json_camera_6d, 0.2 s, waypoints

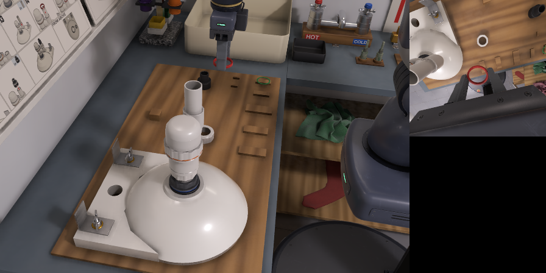R 41 -173 898, -2 76 65, 19 -64 74, 44. Base. Camera 1494, 2 -76 -65
{"arm": {"position": [0.041, -0.173, 0.898], "rotation": [-0.982, -0.137, 0.133, 0.191, -0.640, 0.745], "gripper": 0.044}, "base": [0.000, 0.000, 0.000]}

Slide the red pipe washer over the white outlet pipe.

{"arm": {"position": [0.018, -0.165, 0.850], "rotation": [-0.982, -0.137, 0.133, 0.190, -0.636, 0.748], "gripper": 0.040}, "base": [0.000, 0.000, 0.000]}
